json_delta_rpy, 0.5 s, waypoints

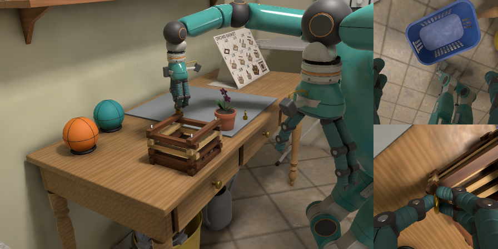R 599 -90 149, 1 -2 -100, -49 87 -2, 0, tips 0 -8 142, 12 8 143, -12 10 144. L 310 423 219, 0 0 -100, 56 -83 0, 126, tips 0 75 145, 12 -74 147, -12 -74 147. Base. Camera 477 954 514, 9 -92 -39, -100 -7 -5

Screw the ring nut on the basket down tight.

{"right": {"position": {"x": 0.1, "y": 7.0, "z": 0.8}, "rotation": {"roll": 1.0, "pitch": -0.3, "yaw": -68.5}, "thumb": {"thumb_x": 0.0, "thumb_y": 2.9, "thumb_z": -0.3}, "index": {"index_x": 0.0, "index_y": -2.4, "index_z": 0.4}, "middle": {"middle_x": 0.0, "middle_y": -2.6, "middle_z": 0.1}}, "left": {"position": {"x": 0.0, "y": 0.1, "z": -0.1}}}
